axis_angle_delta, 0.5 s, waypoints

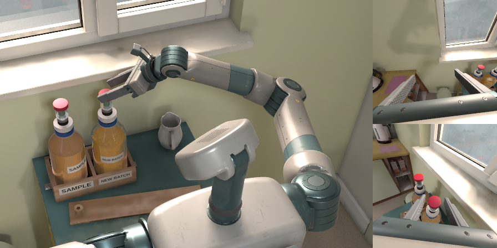R 705 71 373, 47 60 -64, 79 -62 -1, 61. L 479 518 624, 79 15 -59, 15 -99 -5, 128. Base. Camera -583 375 1598, 64 -28 -72, -36 -93 5

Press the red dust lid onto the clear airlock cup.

right position: -4.3 -5.4 6.0; rotation: -0.48 -0.78 -0.41 0.1; gripper: 10.0
left position: -0.1 -0.1 0.0; rotation: 0.92 0.39 0.01 0.1
base: 0.0 0.0 0.0
